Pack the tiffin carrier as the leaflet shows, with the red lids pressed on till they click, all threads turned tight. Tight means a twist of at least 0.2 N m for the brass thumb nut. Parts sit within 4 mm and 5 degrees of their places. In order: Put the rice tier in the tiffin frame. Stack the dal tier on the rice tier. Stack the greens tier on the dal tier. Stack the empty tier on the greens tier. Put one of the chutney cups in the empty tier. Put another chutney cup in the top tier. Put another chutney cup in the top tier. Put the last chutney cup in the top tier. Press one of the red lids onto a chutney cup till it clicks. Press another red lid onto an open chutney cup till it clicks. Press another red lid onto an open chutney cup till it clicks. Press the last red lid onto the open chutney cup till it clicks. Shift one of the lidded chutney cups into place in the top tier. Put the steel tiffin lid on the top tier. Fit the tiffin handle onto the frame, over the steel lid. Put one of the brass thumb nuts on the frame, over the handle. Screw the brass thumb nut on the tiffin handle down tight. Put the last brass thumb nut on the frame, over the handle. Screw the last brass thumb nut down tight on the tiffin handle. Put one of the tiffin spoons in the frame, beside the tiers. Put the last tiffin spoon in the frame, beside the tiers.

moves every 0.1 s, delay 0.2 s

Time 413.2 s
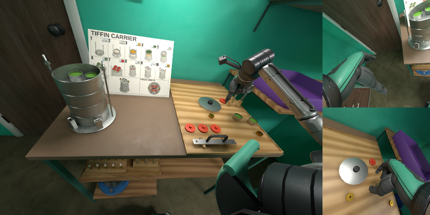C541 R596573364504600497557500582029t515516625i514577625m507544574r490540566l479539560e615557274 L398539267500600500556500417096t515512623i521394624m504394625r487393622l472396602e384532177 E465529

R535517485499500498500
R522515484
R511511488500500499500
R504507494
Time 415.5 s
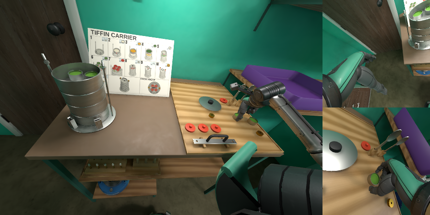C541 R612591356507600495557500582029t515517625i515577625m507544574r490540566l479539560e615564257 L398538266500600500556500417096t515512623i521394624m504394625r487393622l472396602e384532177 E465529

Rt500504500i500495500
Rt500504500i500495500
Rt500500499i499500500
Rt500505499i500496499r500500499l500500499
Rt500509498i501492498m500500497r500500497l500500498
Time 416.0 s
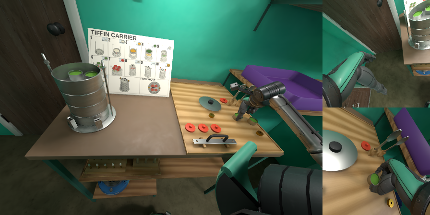C541 R612591356507600495557500582023t515520625i515573626m507544574r490540566l479539560e615564257 L398538266500600500556500417096t515512623i521394624m504394625r487393622l472396602e384532177 E465529

Rt501512498i502489498l501500497
Rm500500497r500500497
Ri501489498m500500497r500500497l501501497e498504501
Rm500500497r500500497e495510502
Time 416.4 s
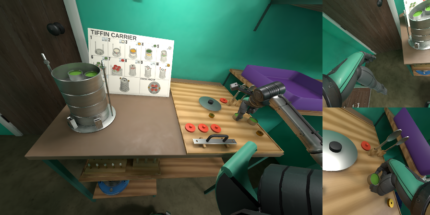C541 R612591356507600495557500582021t515521624i516572625m507544571r490540563l479539558e615564257 L398538266500600500556500417096t515512623i521394624m504394625r487393622l472396602e384532177 E465529

Rm500500497r500500497l500500498e493514503
R500499500m500500497r500500497l500500498e493514504
R498493503e493512509
R496486506m500500497r500501497l500501498e496505514
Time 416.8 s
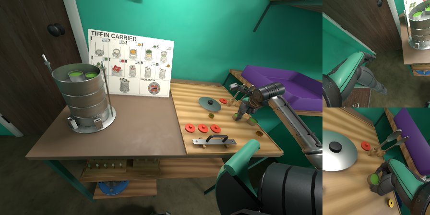C541 R612592356507600495557500582021t515521624i515571625m507544568r491540560l479539555e612570258 L398539267500600500556500417096t515512623i521394624m504394625r487393622l472396602e384532177 E465529

R485480511e501494521
R472476515e502487529
R461473514m500501498r499501499l500501499e501483533
R455471509500501500500e500480533
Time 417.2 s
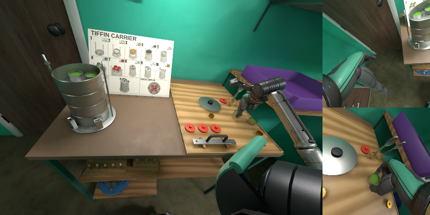C541 R609586358507600495558500582021t515521624i515571625m507544565r491541558l479540553e611570264 L398539266500600500556500417096t515512623i521394624m504394625r487393622l472396602e384532177 E465529

R453472505e499479532
R452472503500501500500r500501499l500501499e497477533
R452474501499501500500e495473534
R451474500499501500500e493468534
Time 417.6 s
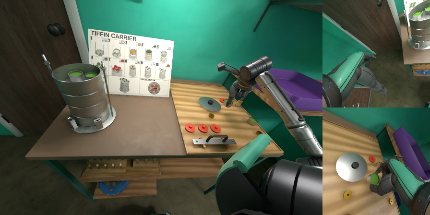C541 R590574363507600495558500581022t515521624i515571625m507545563r490541557l478541552e611562278 L398539267500600500556500417096t515512623i521394624m504394625r487393622l472396602e384532177 E465529

R451474499
R453475497500501501500
R467483497
R484491499
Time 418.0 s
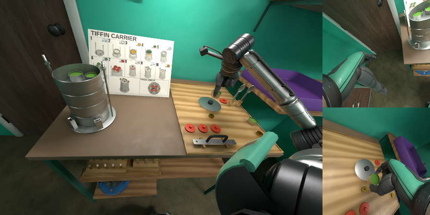C541 R569563363508600495560500580022t515521624i515571625m507545563r490542556l478542551e608549292 L398539267500600500556500417096t515512623i521394624m504394625r487393622l472396602e384532177 E465529

R493496500
R494496500
R493496499500500500500
R493496499
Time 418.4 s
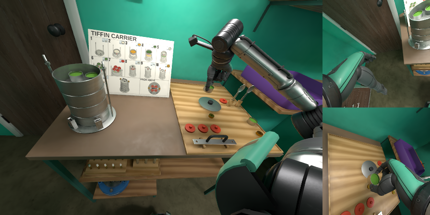C541 R559558363507600495560500580022t515521624i515571625m507545563r490542556l478542551e605539298 L398539267500600500556500417096t515512623i521394624m504394625r487393622l472396602e384532177 E465529

R493496499
R495496500
R495496500500501500500
R494496500
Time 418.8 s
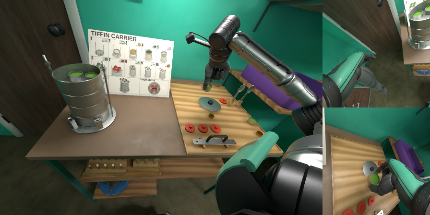C541 R556557362507600495560500580022t515521624i515571625m507545563r490542556l478542551e604536300 L398539267500600500556500417096t515512623i521394624m504394625r487393622l472396602e384532177 E465529

R491497499500500501500
R489498499500499501500
R490497499
R493495499
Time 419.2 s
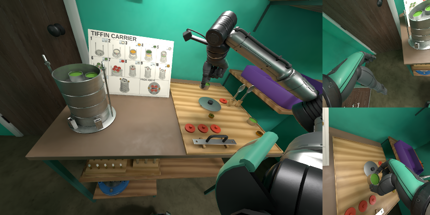C541 R553555362507600495561500579022t515521624i515571625m507545563r490542556l478542551e603534301 L398539267500600500556500417096t515512623i521394624m504394625r487393622l472396602e384532177 E465529

R482488498500501499500
R463481496
R451477494500501500500
R449477494e464458517
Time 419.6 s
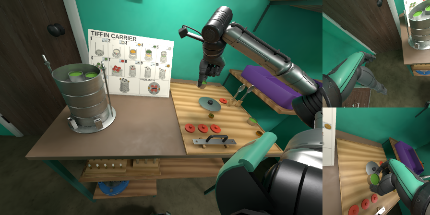C541 R548553362507600495561500579022t515521624i515571625m507545563r490542556l478542551e600529303 L398539267500600500556500417096t515512623i521394624m504394625r487393622l472396602e384532177 E465529

R450478493500501500500e461460514
R450478493e458464512
R449479492500501501500e456469510
R449480491500501501500e455472506
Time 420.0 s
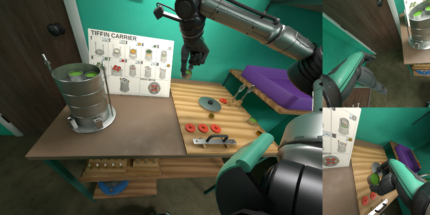C541 R524542359508600495562499578022t515521624i515571625m507545563r490542556l478542551e581507312 L398539266500600500556500417096t515512623i521394624m504394625r487393622l472396602e384532177 E465529

R449481491500501501500e453475503
R449481491500501500500e452478500
R449482490500501500500e451480497
R449484489e450482494
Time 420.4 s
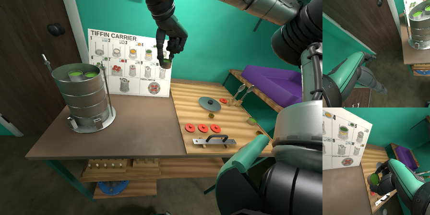C541 R504534355507600495563500578022t515521624i515571625m507545563r490542556l478542551e566498314 L398539266500600500556500417096t515512623i521394624m504394625r487393622l472396602e384532177 E465529

R449486488500501501500e449485491
R448488487e448489487
R448490485e447492484
R448493484500501500500e447498482
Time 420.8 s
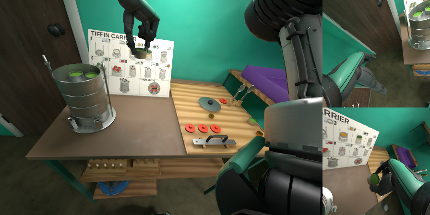C541 R479527350507600494565500576022t515521624i515571625m507545563r490542556l478542551e538489310 L398539267500600500556500417096t515512623i521394624m504394625r487393622l472396602e384532177 E465529

R449499482e448502480
R451506479501501501500e451506479
R459516477501501501500e461509484
R468526476e473512492
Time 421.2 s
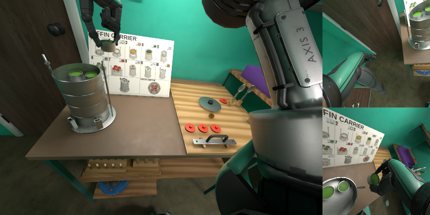C541 R459525344507600494565500576022t515521624i515571625m507545563r490542556l478542551e520489303 L398539266500600500556500417096t515512623i521394624m504394625r487393622l472396602e384532177 E465529

R481530481e487509498
R493528487500501500500t499511498r500501500
R500518493
R501508497
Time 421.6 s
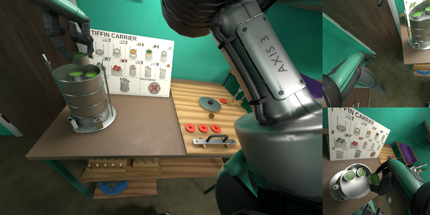C541 R445535334507600494566500575022t515521624i515571625m507545563r490542556l478542551e508493299 L398539266500600500556500417096t515512623i521394624m504394625r487393622l472396602e384532177 E465529

hold
Rt502511498
hold
hold
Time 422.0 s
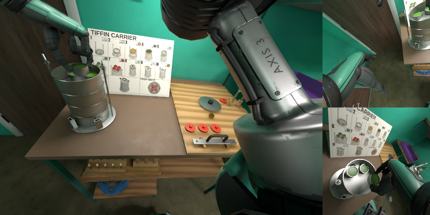C541 R445540332507600494567500574022t514521624i515571625m507545563r490543556l478542551e508494300 L398539266500600500556500417096t515512623i521394624m504394625r487393622l472396602e384532177 E465529

R502512500
R503524500
R502526501
R501520501
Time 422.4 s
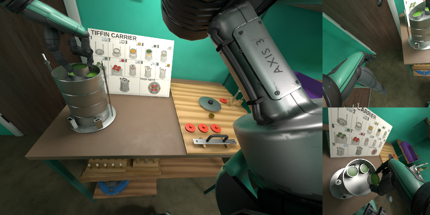C541 R445544332507600494567500574022t515521624i515571625m507545563r490543556l478542551e509495302 L398539266500600500556500417096t515512623i521394624m504394625r487393622l472396602e384532177 E465529

R500514499
R500508499
R500504500
R500503500
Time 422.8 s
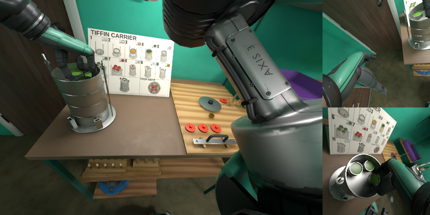C541 R445551332507600494567500574022t515521624i515571625m507545563r490543556l478542551e509497303 L398539266500600500556500417096t515512623i521394624m504394625r487393622l472396602e384532177 E465529

hold
R501501500
hold
R500500500
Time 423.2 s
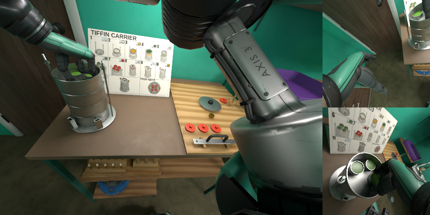C541 R445553332507600494567500574022t515521624i515571625m507545563r490543556l478542551e509498304 L398539266500600500556500417096t515512623i521394624m504394625r487393622l472396602e384532177 E465529

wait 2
Rt501508499i501492499
Rt500503500i500497500
Rt500499500i500501500
Rt500499500i500501500
Rt500498500i500502500
Rt500498500i500502500
Rt500497500i500503500
Rm500500502r500499501l500499501
Rm500499506r500499502l500500503
Ri500501500r500498506l500499504
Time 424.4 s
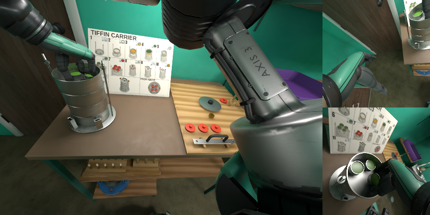C541 R445553332507600494567500574027t515518624i515575625m507545563r490543556l478542551e509498304 L398539266500600500556500417096t515512623i521394624m504394625r487393622l472396602e384532177 E465529

R501498500m500500506r500499504l501497504
R500488500m500500506r500497504l501498505e500494495
R500476501r500498503l500500503e501490492
R502464505500499501500r500499503l500500503
